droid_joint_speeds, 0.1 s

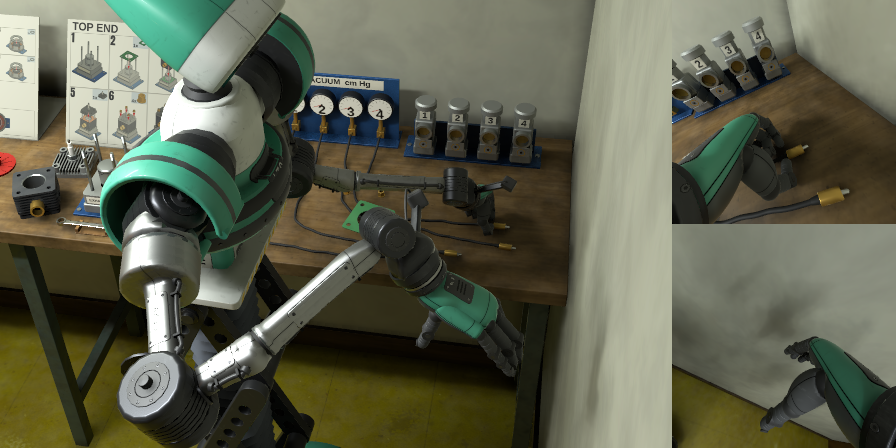R joints 55 71 -34 123 -113 88 -138, 445 -280 422, 0 0 -100, 100 0 0, 96, tips 15 -12 123, 21 106 124, 4 106 125, -13 107 122, -28 104 102. L joints -3 13 11 87 -24 -67 96, 411 470 4, 30 2 -95, 3 -100 -1, 10, tips 18 -29 106, 18 -65 108, 6 -43 74, -10 -40 66, -21 -39 59. Torso joints 436. Base. Camera 524 -1168 1382, -21 74 -64, 97 24 -4

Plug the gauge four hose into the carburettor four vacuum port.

[0.00, 0.00, 0.00, 0.00, 0.00, 0.00, 0.00, 0.00, 0.000, 0.000, 0.000, 0.000, 0.000, 0.000, 0.000, 0.000, 0.000, 0.000, 0.000, 0.000, 0.000, 0.000, 0.000, 0.00, 0.00, 0.01, -0.04, 0.00, 0.04, 0.01, 0.90, 0.000, 0.000, 0.000, 0.000, 0.000, 0.000, 0.000, 0.000, 0.000, 0.000, 0.000, 0.000, 0.000, 0.000, 0.000, 0.000, 0.000, 0.000, 0.00]
